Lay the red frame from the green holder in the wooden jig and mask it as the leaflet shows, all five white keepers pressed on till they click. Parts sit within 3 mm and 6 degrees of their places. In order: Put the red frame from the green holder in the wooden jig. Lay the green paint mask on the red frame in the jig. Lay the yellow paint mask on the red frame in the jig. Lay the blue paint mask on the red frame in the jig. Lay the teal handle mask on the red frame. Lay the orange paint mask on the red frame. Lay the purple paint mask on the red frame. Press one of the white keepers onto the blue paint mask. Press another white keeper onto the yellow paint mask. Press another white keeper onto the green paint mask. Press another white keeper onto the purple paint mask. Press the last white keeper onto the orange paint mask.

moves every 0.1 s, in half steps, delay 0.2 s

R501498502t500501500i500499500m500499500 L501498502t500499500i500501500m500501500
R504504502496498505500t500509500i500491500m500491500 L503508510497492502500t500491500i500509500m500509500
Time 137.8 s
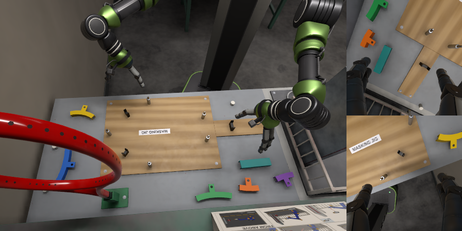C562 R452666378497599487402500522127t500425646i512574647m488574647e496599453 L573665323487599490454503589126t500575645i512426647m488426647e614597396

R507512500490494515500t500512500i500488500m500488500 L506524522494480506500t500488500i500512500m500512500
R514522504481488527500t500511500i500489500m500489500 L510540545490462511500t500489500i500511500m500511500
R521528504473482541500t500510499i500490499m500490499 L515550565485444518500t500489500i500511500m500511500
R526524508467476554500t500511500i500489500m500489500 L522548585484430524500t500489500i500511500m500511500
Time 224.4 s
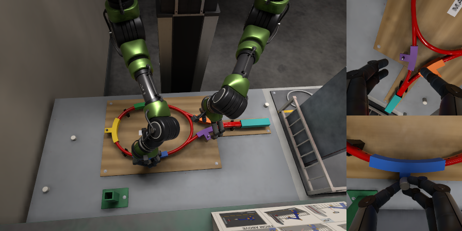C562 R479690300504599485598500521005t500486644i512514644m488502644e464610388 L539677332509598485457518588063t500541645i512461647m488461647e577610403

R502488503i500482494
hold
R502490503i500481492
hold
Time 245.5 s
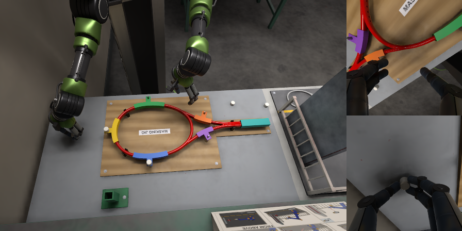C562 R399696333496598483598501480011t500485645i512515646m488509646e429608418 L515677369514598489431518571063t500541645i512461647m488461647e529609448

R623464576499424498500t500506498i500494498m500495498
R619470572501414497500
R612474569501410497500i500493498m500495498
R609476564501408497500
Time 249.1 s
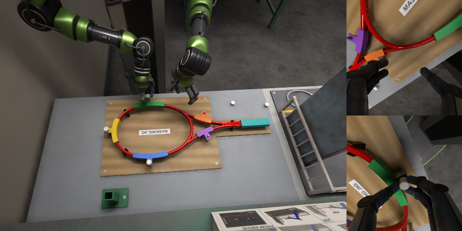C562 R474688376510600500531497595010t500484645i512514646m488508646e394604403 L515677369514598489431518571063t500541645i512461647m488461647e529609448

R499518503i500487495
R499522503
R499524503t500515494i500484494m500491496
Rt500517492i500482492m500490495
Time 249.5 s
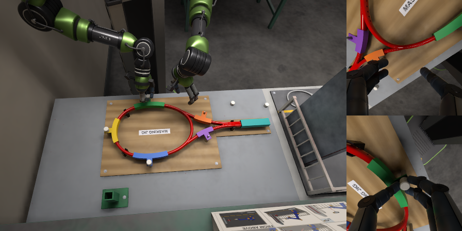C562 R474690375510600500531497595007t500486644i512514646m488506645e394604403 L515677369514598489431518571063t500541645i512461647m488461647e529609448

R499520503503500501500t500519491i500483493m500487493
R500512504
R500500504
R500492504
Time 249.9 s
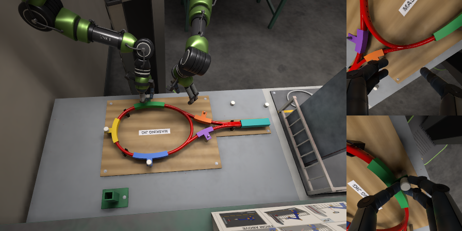C562 R474690375509600500531498595005t500488642i512515646m488504644e395604403 L515677369514598489431518571063t500541645i512461647m488461647e529609448

R500484504
R500484504
hold
hold
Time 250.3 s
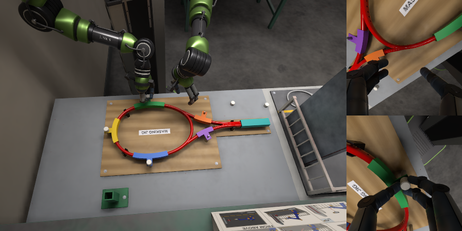C562 R474690375509600501531496595005t500487643i512515646m488503644e394604403 L515677369514598489431517571063t500541645i512461647m488461647e529610448

Rt500520490m500491495
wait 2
R500492504t500510496i500491497m500496498 L522504506499490503500t500495501i500505500m500505500
R500494504t500499500i500499500m500499500 L547510509499480505500
R500496504t500498500i500501500m500501500 L580520514496460509500t500495500i500505500m500505500
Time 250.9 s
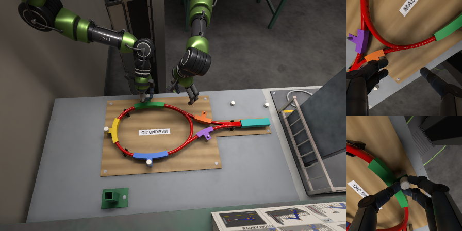C562 R474689375509600501531496595006t500487644i512515646m488503644e394604403 L515677369513598489431517570062t500540645i512461647m488461647e529609448

Rt500498500i500503500m500503500 L605526517495446512500t500499500i500501500m500501500
Rt500498499i500504499m500504499 L622530519492432514500t500495499i500503499m500504499
R499494503t500493500i500507500m500514501 L628530520492424514500t500497500i500503500m500503500
R497476502t500491501i500505500m500520502 L626530521490420515500m500503500
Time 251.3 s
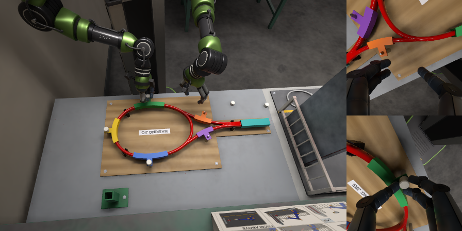C562 R475689375509600501531497595012t500483644i512518646m488504644e394604403 L530680371510599490414513550052t500535645i512466647m488466647e527609452

R497454502t500493501m500520502 L623530520489418513500m500501500
R498432501t500498501m500509501 L623530520488418512500
R500418500m500502501 L625530519487418510500
R501418502 L627530518489422509500
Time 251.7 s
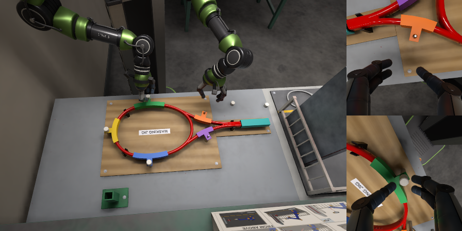C562 R474683376509600501531497595032t500475645i512522646m488524646e393603403 L549685374506599488401507508048t500533646i512468647m488468647e522609452

R499428503 L622528519490428506500
R499452503m500499500 L604524515491444505500
R498474501 L580518514494460501500
L551510507
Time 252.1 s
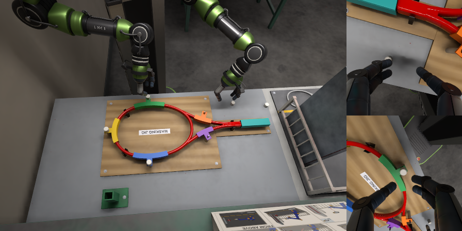C562 R474672376510600501531497595030t500476645i512523646m488523647e390602403 L568690376506599485405501469047t500533646i512468647m488468647e522609447

R498496501 L526506505499488498500
hold
hold
L498498501500500500500
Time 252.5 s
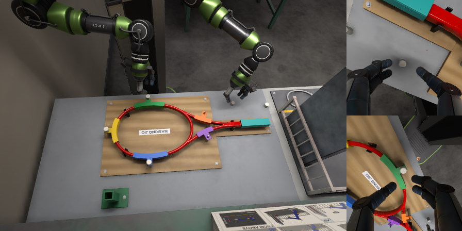C562 R474671376509600501531497595030t500476645i512523646m488523647e390602403 L575691377507598484409500459047t500533646i512468647m488468647e523609445

L498498501
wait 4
R498500501
hold
hold
L501518502t500495500i500505500m500505500
L501536502
L501550502t500495500i500505500m500505500
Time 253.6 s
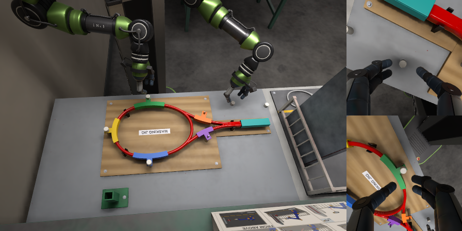C562 R474671376509600501531497595030t500476645i512523646m488523647e390602403 L575691377507598484409500459047t500533646i512468647m488468647e524609445

L501552502t500495500i500505500m500505500
L499546503t500495500i500505500m500505500
L498536501t500495500i500505500m500505500
L498524501t500495500i500505500m500505500
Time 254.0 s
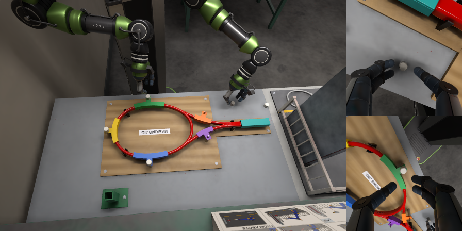C562 R474671376509600501531497595030t500476645i512523646m488523647e390602403 L575699377507598484409500459034t500526646i512474647m488475647e526610443

R498500501 L498512501t500495500i500505500m500505500
Lt500495500i500505500m500505500
Lt500495500i500505500m500505500
Lt500495500i500505500m500505500
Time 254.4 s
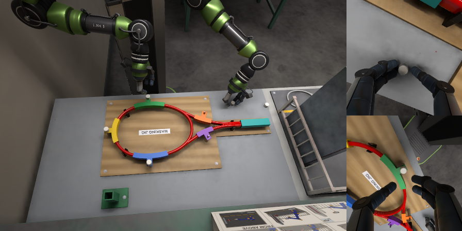C562 R474671376509600501531497595030t500476645i512523646m488523647e390602403 L575703377507598484409500459023t500520646i512480647m488480646e527610442

Lt500495500i500505500m500505500
Lt500495500i500505500m500504500
Lt500499500i500501500m500500501
Lt500496498i500503499m500502499
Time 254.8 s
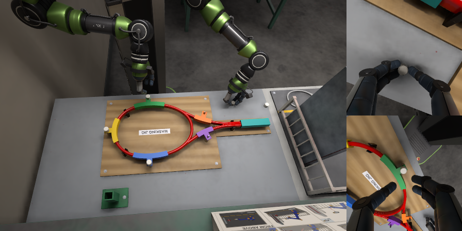C562 R474671375509600501531497595030t500476645i512523646m488523647e390602403 L575703377507598484409500459013t500515646i512485647m488485647e527610442

Lt500493497i500505498m500505498
Lt500491496i500507497m500507497
hold
Li500507497
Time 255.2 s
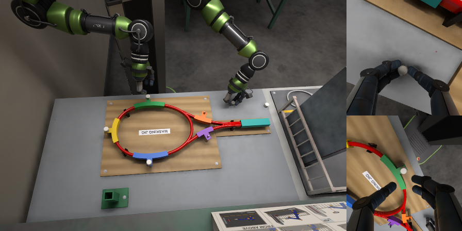C562 R474671375509600501531497595030t500476645i512523646m488523647e390602403 L575703377507598484409500459011t500513645i512486647m488485646e527610442

hold
hold
L495476496
L488454488500502500500
